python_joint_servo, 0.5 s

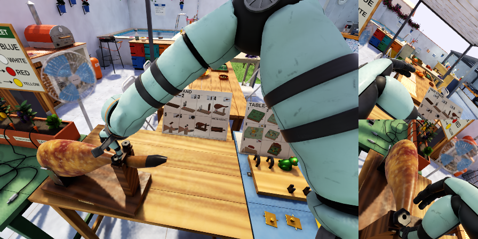R joints 134 31 -124 105 88 -30 90, 468 40 314, 0 0 -100, 87 49 0, 42, tips 12 12 104, 18 67 106, 4 67 105. L joints 71 81 -74 73 -149 -58 0, 571 307 457, -7 -100 -6, -100 7 -6, 81, tips 12 18 99, 18 -97 100, 4 -98 101. Torso joints 332. Base. Head -21 34. Camera 101 -29 677, 75 -30 -59, -36 -93 2
right.servo_j([2.332, 0.534, -2.168, 1.826, 1.544, -0.529, 1.567])
right.gripper.move(0.042)
right.move_thumb(0.012, 0.012, 0.104)
right.move_index(0.018, 0.067, 0.106)
right.move_middle(0.004, 0.067, 0.105)
left.servo_j([1.244, 1.408, -1.296, 1.276, -2.602, -1.018, 0.004])
left.gripper.move(0.081)
left.move_thumb(0.012, 0.018, 0.099)
left.move_index(0.018, -0.097, 0.100)
left.move_middle(0.004, -0.098, 0.101)
torso.move(0.332)
base.move(0.000, 0.000, 0.000)
head.move(-0.367, 0.592)

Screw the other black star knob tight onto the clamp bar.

right.servo_j([2.543, 0.749, -2.171, 2.060, 1.743, -0.580, 1.445])
right.move_middle(0.004, 0.066, 0.105)
left.servo_j([1.244, 1.404, -1.297, 1.268, -2.602, -1.022, 0.007])
left.move_index(0.018, -0.098, 0.099)
left.move_middle(0.003, -0.098, 0.101)
head.move(-0.368, 0.594)
